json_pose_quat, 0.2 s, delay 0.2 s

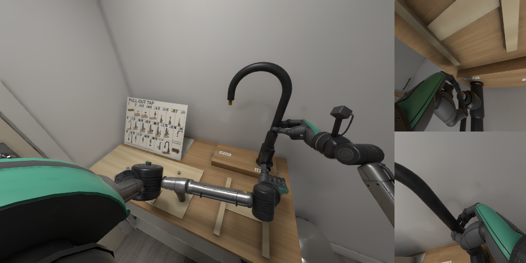R 628 23 1034, 15 90 -40, 99 -16 1, 19, tips 22 31 123, 22 66 125, 5 64 125, -10 43 56, -22 42 51. L 529 11 903, 98 20 0, -10 49 87, 8, tips 18 -30 107, 19 -62 108, 6 -45 62, -10 -43 56, -22 -41 51. Base. Head 32 31. Camera 118 48 1340, 67 46 -59, 53 -84 -5
{"right": {"position": [0.628, 0.023, 1.034], "rotation": [0.351, -0.635, -0.546, -0.420], "gripper": 0.019, "thumb": [0.022, 0.031, 0.123], "index": [0.022, 0.066, 0.125], "middle": [0.005, 0.064, 0.125], "ring": [-0.010, 0.043, 0.056], "little": [-0.022, 0.042, 0.051]}, "left": {"position": [0.529, 0.011, 0.903], "rotation": [0.573, 0.292, 0.644, 0.415], "gripper": 0.008, "thumb": [0.018, -0.030, 0.107], "index": [0.019, -0.062, 0.108], "middle": [0.006, -0.045, 0.062], "ring": [-0.010, -0.043, 0.056], "little": [-0.022, -0.041, 0.051]}, "base": [0.000, 0.000, 0.000], "head": [0.566, 0.547]}

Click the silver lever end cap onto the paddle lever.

{"right": {"position": [0.629, 0.024, 1.033], "rotation": [0.353, -0.636, -0.544, -0.418], "gripper": 0.004, "thumb": [0.026, 0.066, 0.105], "index": [0.021, 0.046, 0.118], "middle": [0.006, 0.047, 0.117], "little": [-0.021, 0.042, 0.051]}, "left": {"position": [0.535, 0.013, 0.903], "gripper": 0.000, "thumb": [0.020, -0.040, 0.104], "index": [0.020, -0.051, 0.102], "middle": [0.006, -0.045, 0.063], "ring": [-0.010, -0.043, 0.055], "little": [-0.021, -0.042, 0.052]}}
